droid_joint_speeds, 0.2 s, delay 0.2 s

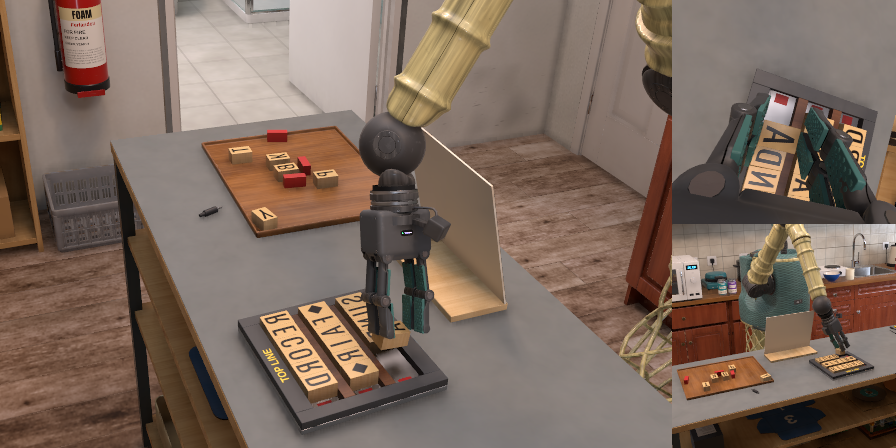R joints 143 -3 -1 111 54 -33 49, 734 -114 83, 16 41 -90, 99 -10 13, 41. Torso joints 586. Base. Camera 1303 588 752, -47 -72 -51, -85 53 4

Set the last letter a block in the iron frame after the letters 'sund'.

[-0.04, 0.02, 0.02, 0.00, 0.02, 0.05, -0.04, 0.72, 0.000, 0.000, 0.000, 0.00]
